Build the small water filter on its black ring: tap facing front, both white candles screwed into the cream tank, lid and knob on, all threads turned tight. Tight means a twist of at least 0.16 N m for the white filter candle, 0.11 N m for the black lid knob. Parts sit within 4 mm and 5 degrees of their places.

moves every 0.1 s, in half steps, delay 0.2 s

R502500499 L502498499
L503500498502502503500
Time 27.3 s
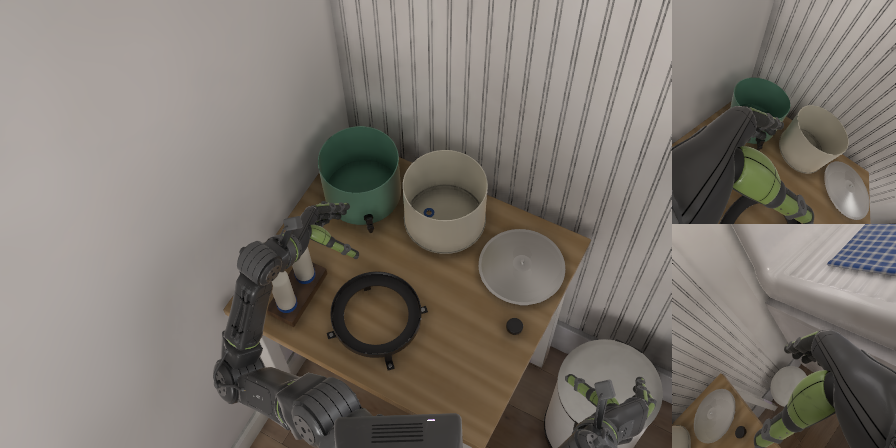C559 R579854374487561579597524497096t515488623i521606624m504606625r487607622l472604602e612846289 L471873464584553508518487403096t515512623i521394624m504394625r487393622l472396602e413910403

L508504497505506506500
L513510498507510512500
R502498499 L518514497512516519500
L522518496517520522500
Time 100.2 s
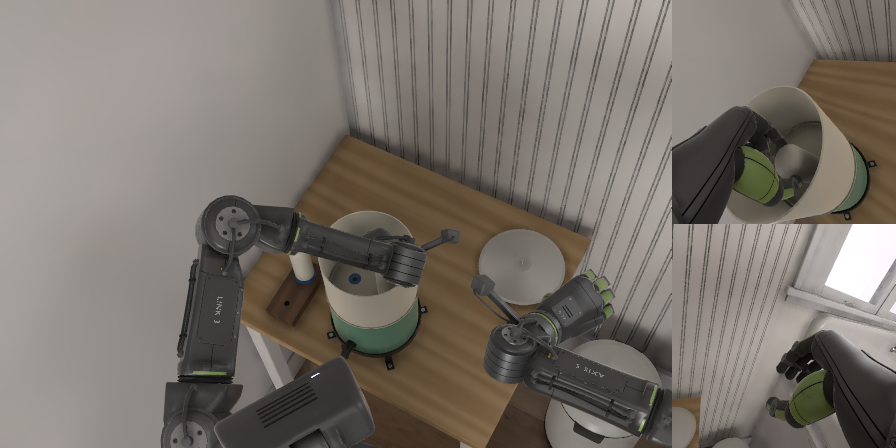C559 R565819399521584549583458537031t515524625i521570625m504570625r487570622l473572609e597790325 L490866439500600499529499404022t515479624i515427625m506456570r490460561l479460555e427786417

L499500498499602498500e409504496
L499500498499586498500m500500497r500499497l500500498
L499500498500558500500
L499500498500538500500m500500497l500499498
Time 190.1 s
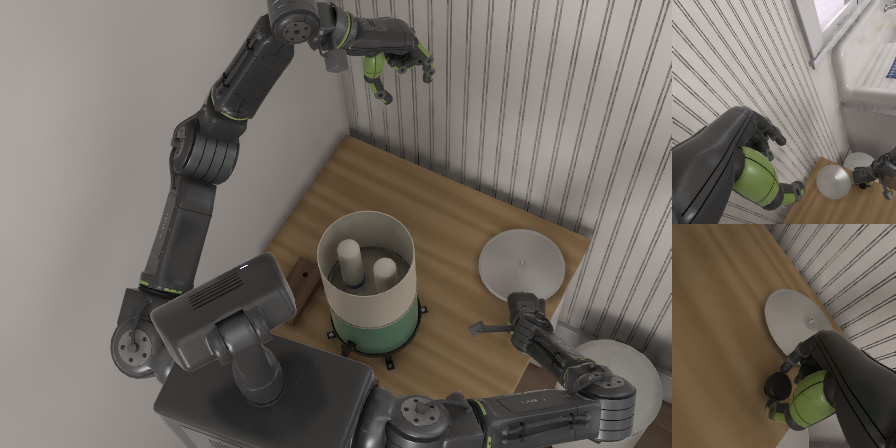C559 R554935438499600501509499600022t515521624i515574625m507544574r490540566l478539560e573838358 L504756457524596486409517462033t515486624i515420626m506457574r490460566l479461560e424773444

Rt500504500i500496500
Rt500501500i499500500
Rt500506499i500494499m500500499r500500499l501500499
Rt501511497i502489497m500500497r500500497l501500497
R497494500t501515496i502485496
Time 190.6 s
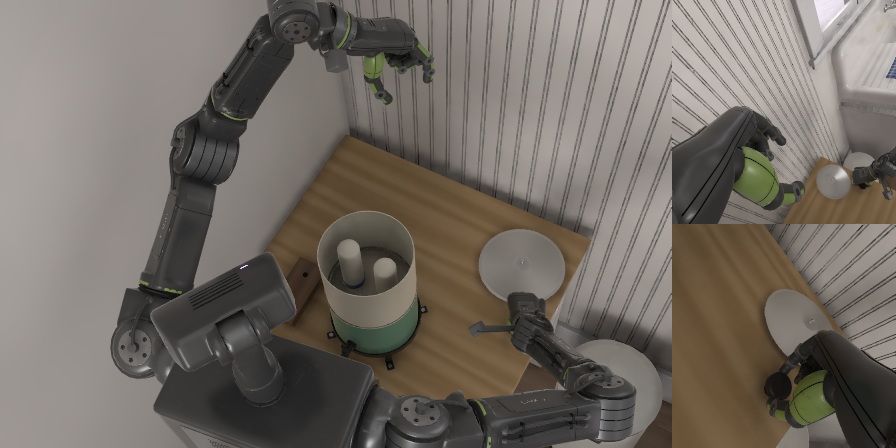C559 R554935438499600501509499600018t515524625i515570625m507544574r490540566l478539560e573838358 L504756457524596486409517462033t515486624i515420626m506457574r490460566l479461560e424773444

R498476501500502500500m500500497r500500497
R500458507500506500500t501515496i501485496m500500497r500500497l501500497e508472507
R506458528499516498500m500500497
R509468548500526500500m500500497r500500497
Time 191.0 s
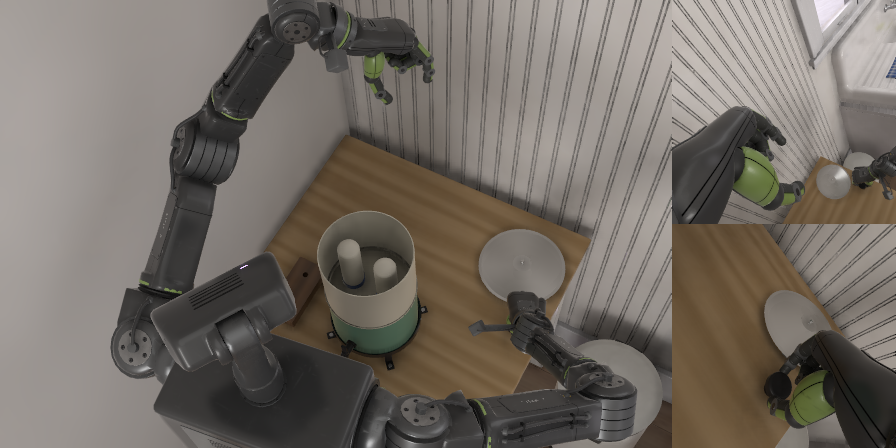C559 R555932438499600501510499599016t515526624i515569625m507544571r490540563l479539557e574835358 L504756457524596486409517462033t515486624i515420626m506457574r490460566l479461560e424773444

R510478560500532500500m500500497r500500497l500500498
R512482563499534498500
R512484563499534498500m500500497r500501497l500501498
R511484562500534500500
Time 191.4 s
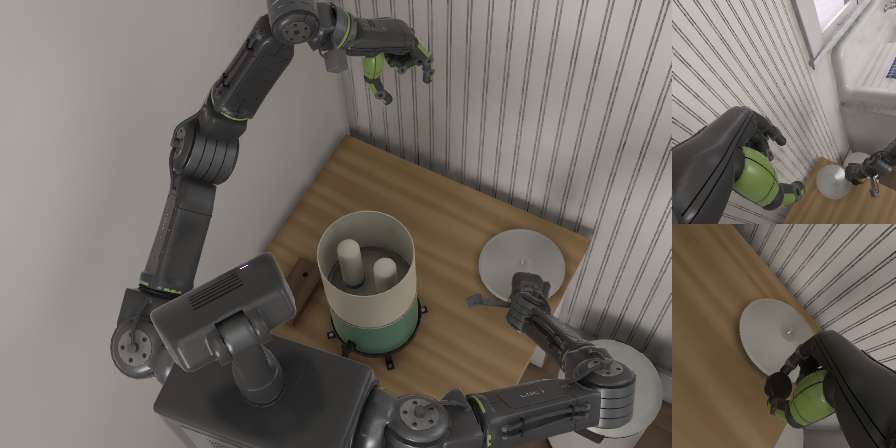C559 R557926449499600501529499596016t515526624i515569625m507544567r490540559l479539554e571835366 L504756457524596486409517462033t515486624i515420626m506457574r490460566l479461560e424773444

R513484560502534499500m500500497l500501499e472506559
R513484560502532499500
R513484560500532500500i503485497m500501498r499501499l500501499
R510486557499532498500
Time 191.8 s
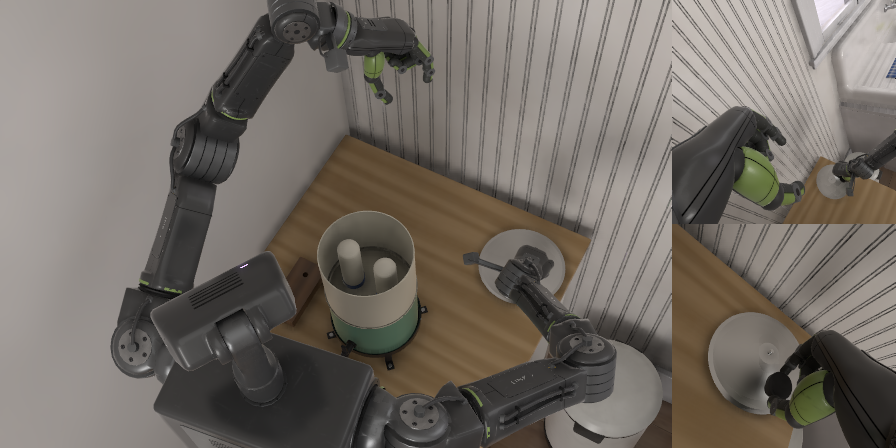C559 R560924461499600501550500587016t515526624i515569625m507544564r490541557l479540552e567836375 L504756457524596486409517462033t515486624i515420626m506457574r490460566l479461560e424773444

R506488545500526497500
R504492529502516499500r500502499l500501499
R502494513500508500500
R500496503
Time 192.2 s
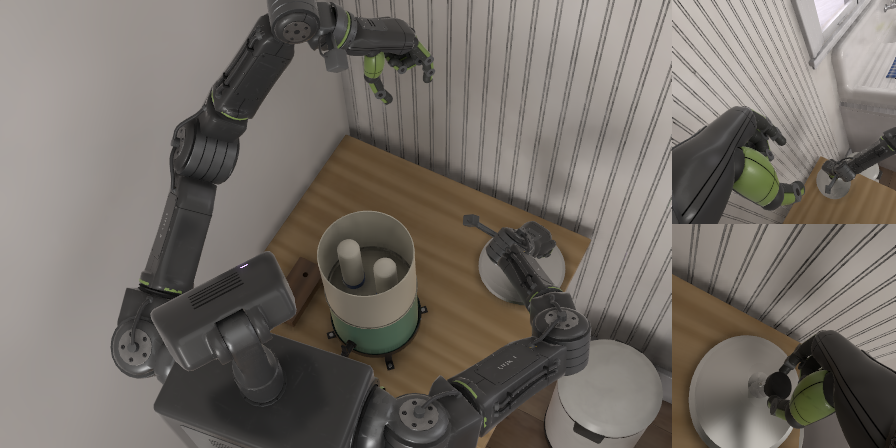C559 R562921473499600501568500573016t515526624i516569625m507545562r490542556l478541551e559838386 L504756457524596486409517462033t515486624i515420626m506457574r490460566l479461560e424773444

hold
R499498498502500499500
hold
hold
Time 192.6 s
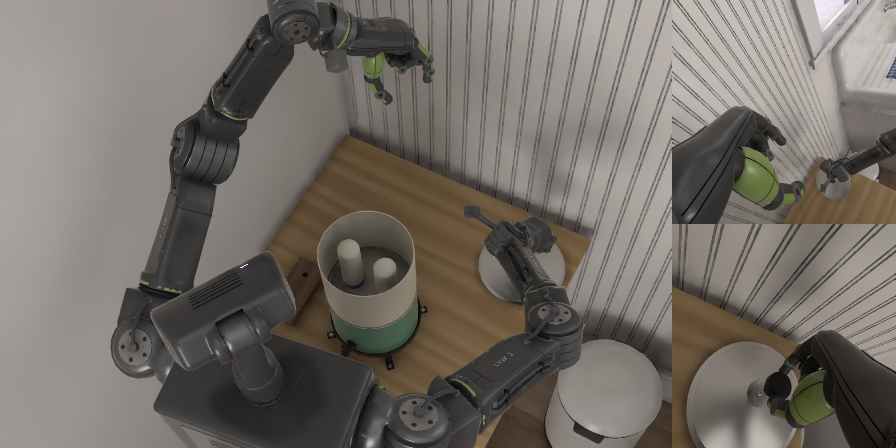C559 R563921475499600501571500571016t515526624i516569625m507545562r490543556l478542550e557838388 L504756457524596486409517462033t515486624i515420626m506457574r490460566l479461560e424773444

R496510498
R496522498500502500500
R494516499
hold
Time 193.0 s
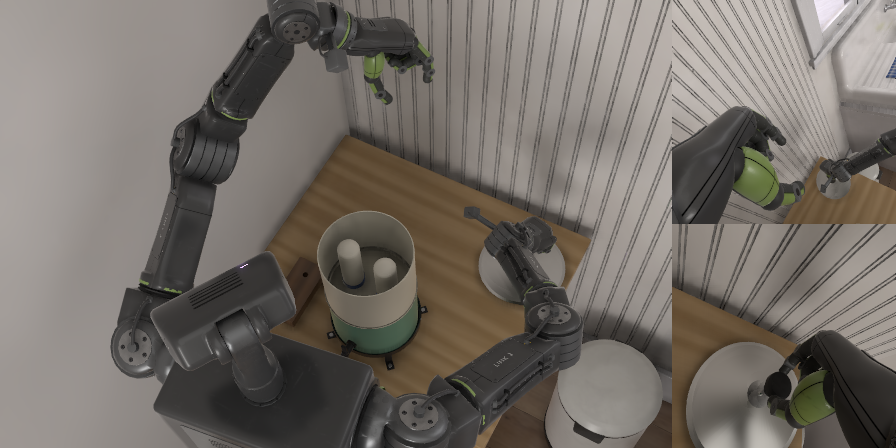C559 R563922475500600501571500571016t515526624i516569625m507545562r490543556l478542550e557839388 L504756457524596486409517462033t515486624i515420626m506457574r490460566l479461560e424773444

hold
hold
hold
R499504498
R499510498501502502500
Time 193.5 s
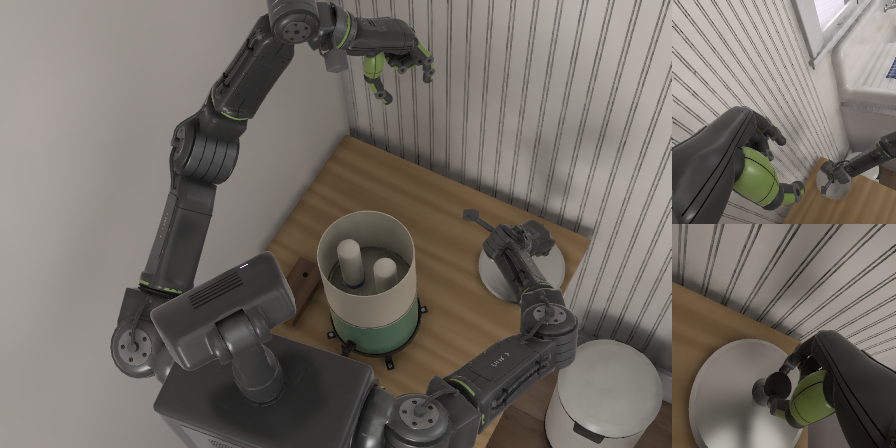C559 R562925475499600501571500570016t515526624i516569625m507545562r490543556l478542550e556841389 L504756457524596486409517462033t515486624i515420626m506457574r490460566l479461560e424773444

R498512497
R498508497
R497502500
hold
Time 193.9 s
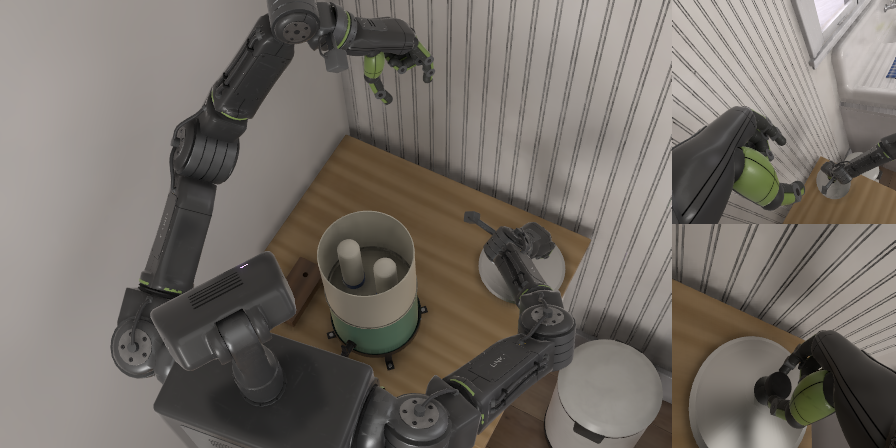C559 R563927475498600501572500569016t515526624i516569625m507545562r490543556l478542550e555842389 L504756457524596486409517462033t515486624i515420626m506457574r490460566l479461560e424773444

hold
hold
R496498498499508498500
R499500498499522498500
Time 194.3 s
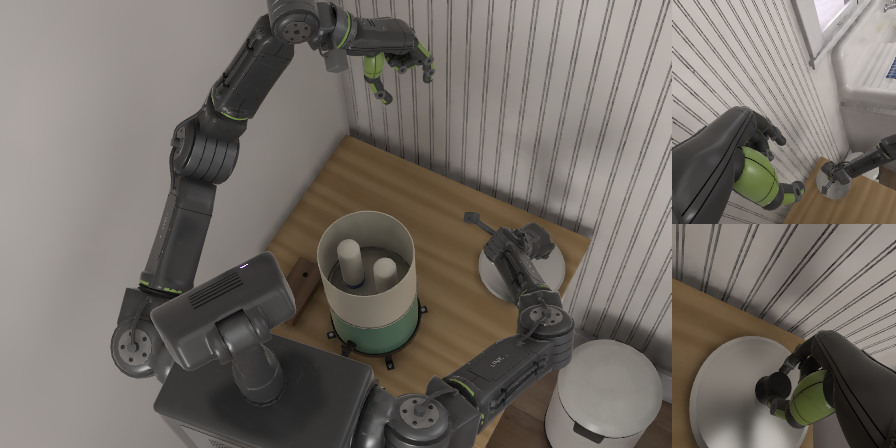C559 R563928475498600502572500569016t515526624i516569625m507545562r490543556l478542550e554843389 L504756457524596486409517462033t515486624i515420626m506457574r490460566l479461560e424773444

R499502498500540500500
R499502498500558500500
R496502498499560498500
R496502498499550498500
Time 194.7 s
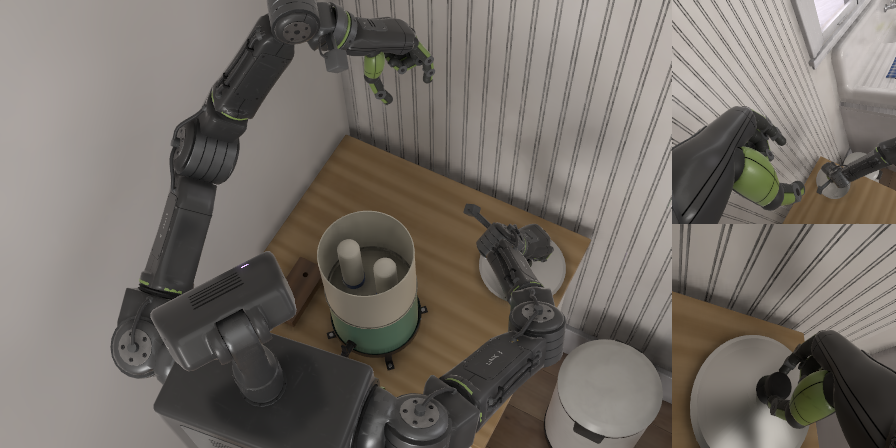C559 R563928475499600502585500552016t515526624i516569625m507545562r490543556l478542550e551844392 L504756457524596486409517462033t515486624i515420626m506457574r490460566l479461560e424773444

R498502497500532500500t503515497i501486496
R498500497500514500500
hold
hold
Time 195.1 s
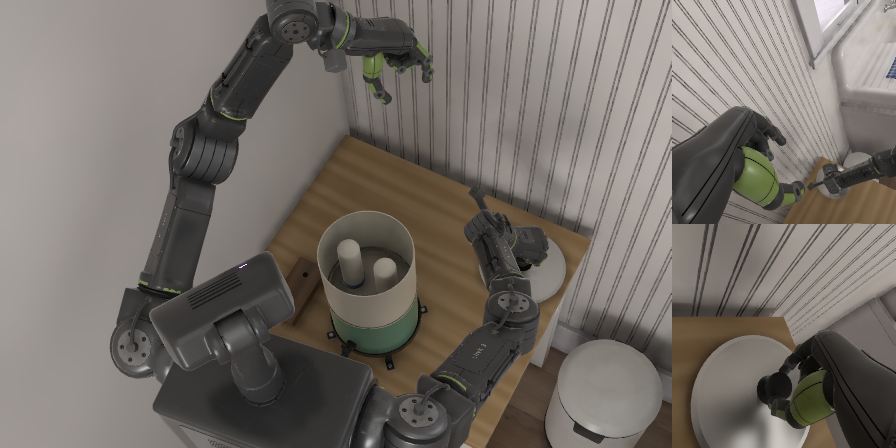C559 R563928475500600502598500522016t514525624i515569625m507545562r490543556l478542550e541847398 L503756457524596486409517462033t515486624i515420626m506457574r490460566l479461560e424773444

hold
R499498498t502508498i501493498
R500498497500496500500t499500500i500500501
R500498497500482500500t500498500i500502500
R500498497500468500500t500496500i500504500
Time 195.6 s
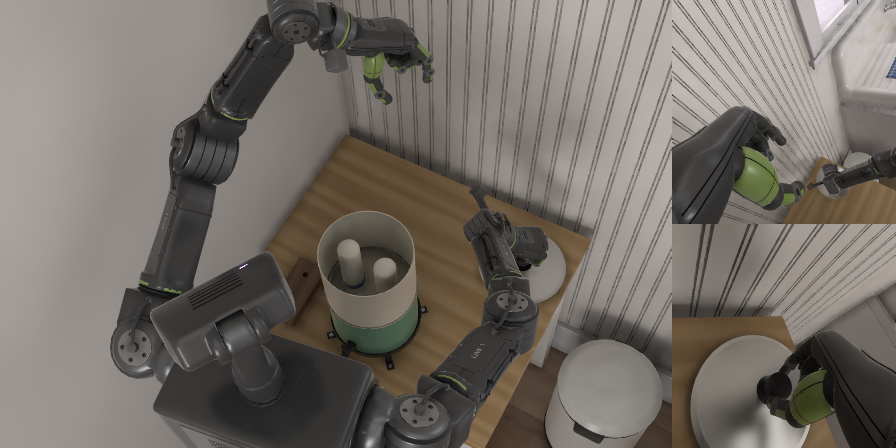C559 R563928475500600502598500522017t515525624i515569625m507545562r490543556l478542550e541847399 L504756457524596486409517462033t515486624i515420626m506457574r490460566l479461560e424773444

R499498498500450500500t500492500i500508500m500499503r500499502l500499501
R499498498500438500500t500491500m500499507r500496504l501498505
R498496497500444500500t500495500i500504500m500498507r500499505l500499504
R498496497502458499500m499499507r500499503l501498504
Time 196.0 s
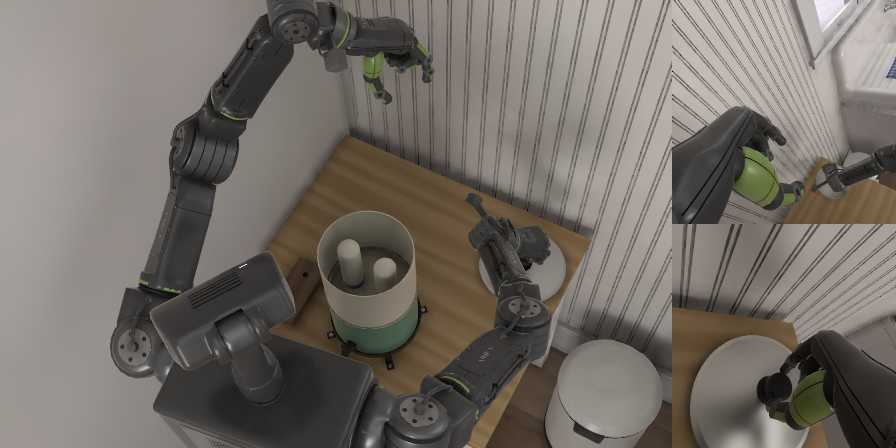C559 R563929475499600501590500544023t515521624i515573625m507545563r490543556l478542551e547846394 L504756457524596486409517462033t515486624i515420626m506457574r490460566l479461560e424773444

R497496500502478499500t500501500m499500505r500501505l500499504
Rl501499504
Rm500501502l500500504
R499496498500500500500r500500502
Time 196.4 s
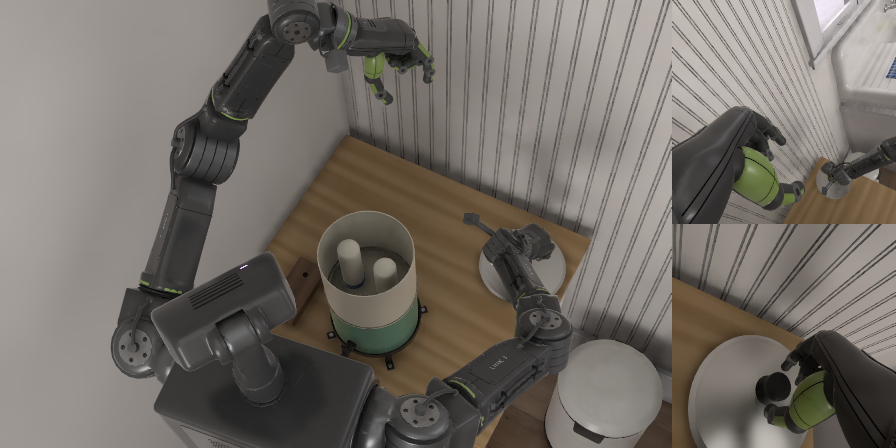C559 R563929475500600501572499570030t515516624i515577625m506543572r490541561l478539556e554845389 L504756457524596486409517462033t515486624i515420626m506457574r490460566l479461560e424773444

hold
Rm500500501r500499501
Rt500505500i500495500r500499501l501500500
hold
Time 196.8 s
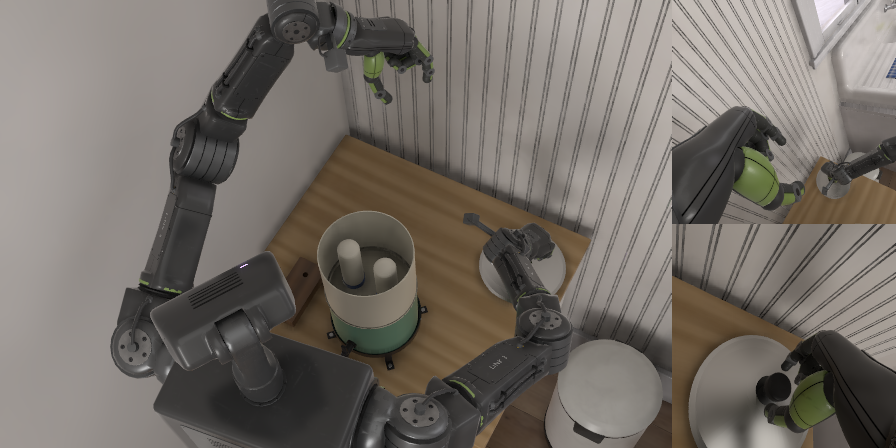C559 R563928475500600501572499570029t515516624i515577625m506544574r490541565l478539560e554845389 L504756457524596486409517462033t515486624i515420626m506457574r490460566l479461560e424773444

R496498498t500505500i500495500
R496498498500502500500t500504500i500495500
Rt500504500i500495500
R498496497500502500500t500504500i500495500
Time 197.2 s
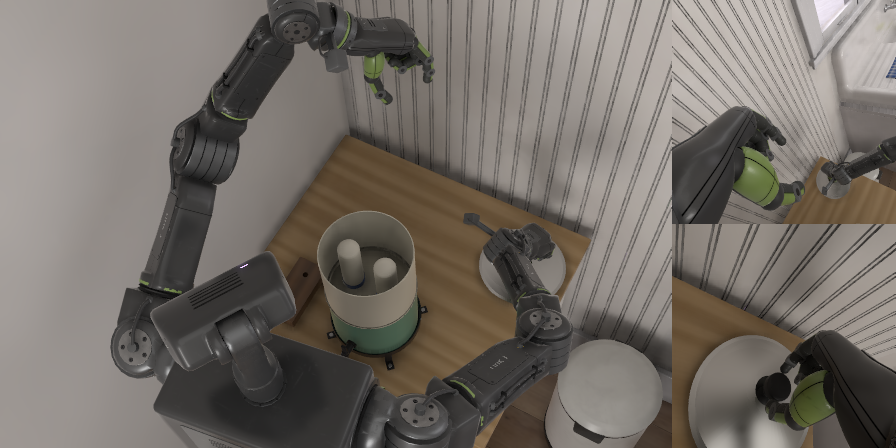C559 R563928475500600501572499570023t515521624i515573625m506543574r490540566l479539560e554845389 L504756457524596486409517462033t515486624i515420626m506457574r490460566l479461560e424773444

R498496497500504500500t500500499i500495500
R499498498500516500500t500505499i500494499m500500499l500500499e486498515
R499498498500532500500t501511497i501489497m500500497r500500497l500500498
R497496500500550500500t502517496i502485495l501500497
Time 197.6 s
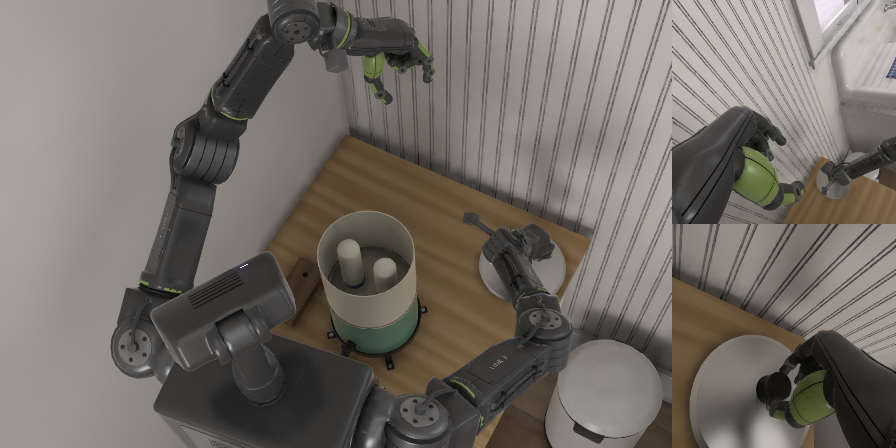C559 R563928475500600501573499568019t515523625i515570626m506543574r490540566l479539560e554845389 L504756457524596486409517462033t515486624i515420626m506457574r490460566l479461560e424773444

R496496498499562498500i502486496m500500497r500500497
R496496498499556498500t502517496i502486496m500500497r500500497l501500497
R497496500500540500500m500500497r500500497
R499496498500522500500m500500497r500500497l500500498
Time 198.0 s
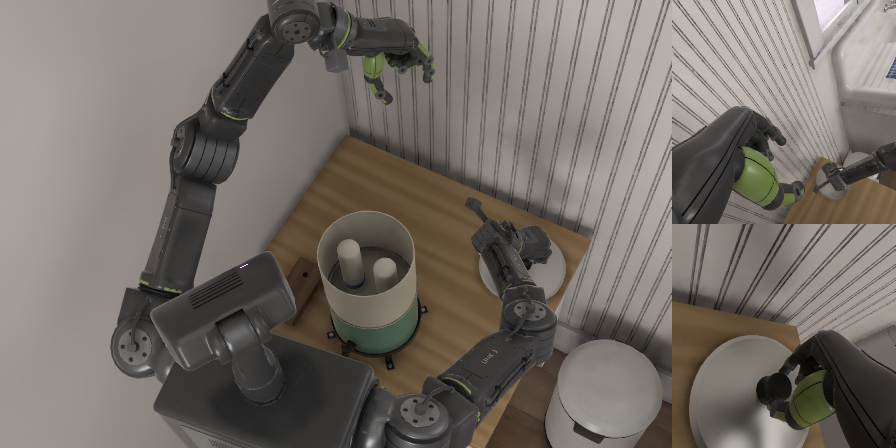C559 R563929475500600501592500540017t514524624i516567625m506544571r490540563l479539557e546846395 L504756457524596486409517462033t515486624i515420626m506457574r490460566l479461560e424773444

Rm500500497r500500497l500500498
hold
Rm500500497r500501497l500501498
hold
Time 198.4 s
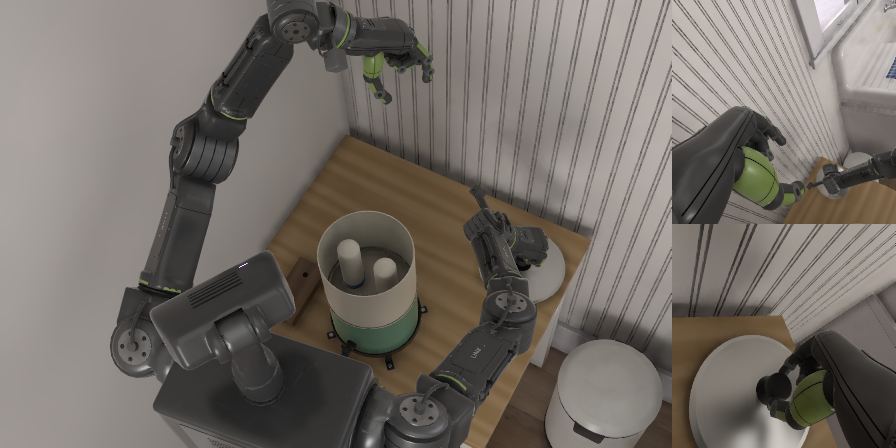C559 R563929475500600501598500521017t514524624i516567625m506544567r490540559l479539554e541848399 L504756457524596486409517462033t515486624i515420626m506457574r490460566l479461560e424773444

hold
R498496497t503517496m500501498r499501499l500501499
hold
hold
R496464495t503519495i502483495r500502499l500501499
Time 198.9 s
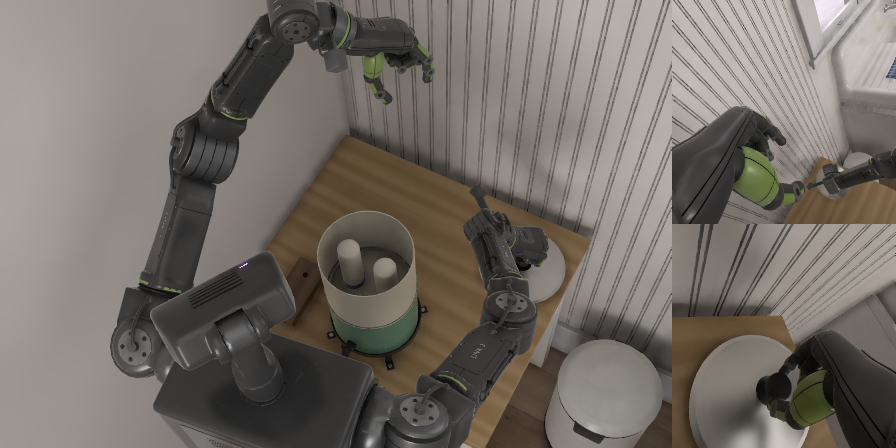C559 R563929475500600501598500521017t515524624i516567625m506544563r490541557l478541552e541848398 L504756457524596486409517462033t515486624i515420626m506457574r490460566l479461560e424773444

R496432495500498500500t503523494i503480494e540464490
R492406496500494500500i503479493e551450484
R481394492500488500500e553448480
R472390489500482500500i502478493e549448478
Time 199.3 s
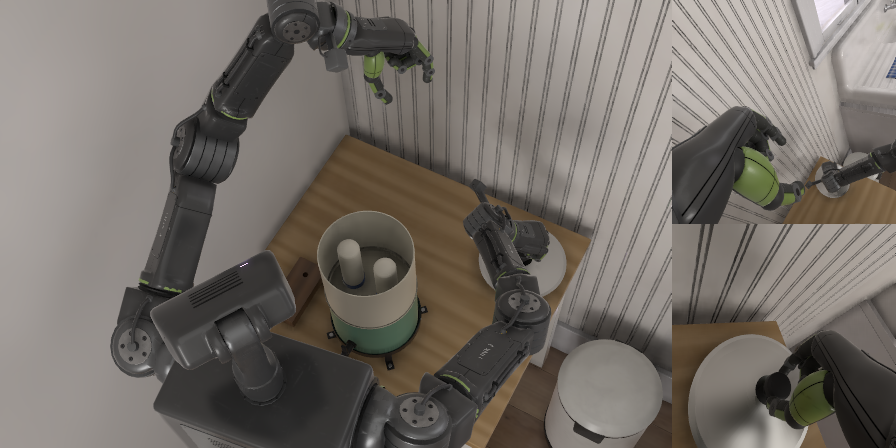C559 R562917475500600501597500523017t516525624i516568625m506545563r490543556l478542551e549841396 L504756457524596486409517462033t515486624i515420626m506457574r490460566l479461560e424773444

R466390488500478500500e542450479
R462394486500476500500e536450478
R459394486500474500500e532450479
R460394487498474501500e524454485
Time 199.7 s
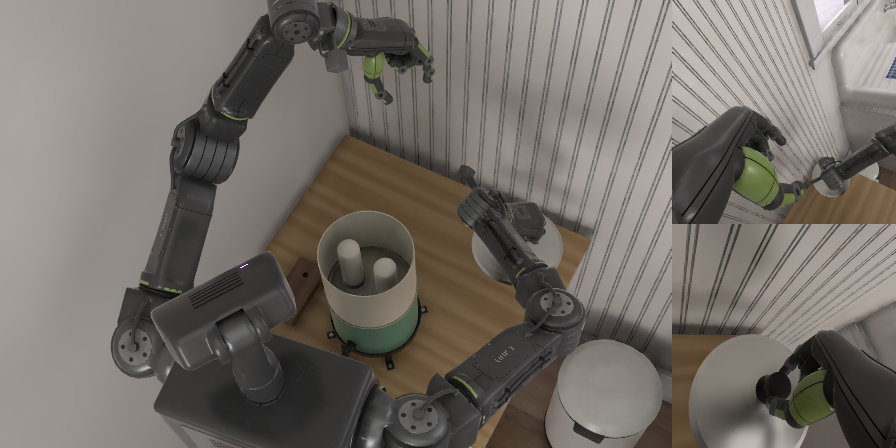C559 R556895472500600502593499538017t516525624i515568625m506545563r490543556l478542551e559830390 L504756457524596486409517462033t515486624i515420626m506457574r490460566l479461560e424773444

R460394487498474501500t501523493e521452484
R460394487500474500500e516452488
R461396484500474500500e511454492
R461398484500476500500e510458490
